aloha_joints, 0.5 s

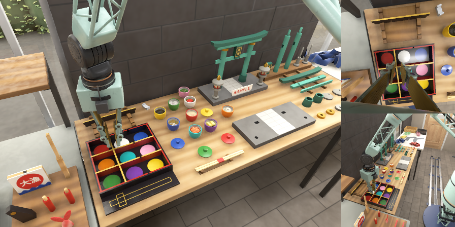R joints 72 52 93 0 35 33, 292 -800 875, 0 1 -100, -97 25 0, 20. Torso joints 188. Base. Camera 349 -229 1468, -33 -68 -66, -90 43 1
[1.254, 0.914, 1.631, -0.003, 0.604, 0.574, 0.11, 0.188, 0.000, 0.000, 0.000]

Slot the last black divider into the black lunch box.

[1.279, 0.954, 1.520, -0.004, 0.663, 0.924, 0.11, 0.188, 0.000, 0.000, 0.000]
